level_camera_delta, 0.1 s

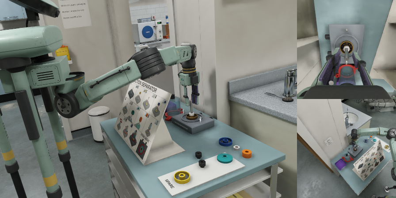R 165 417 1141, 0 100 0, -89 0 -46, 35. Base. Camera 547, -4 32 95, 99 12 0

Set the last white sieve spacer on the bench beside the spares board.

R499533500500500500500 B500500500
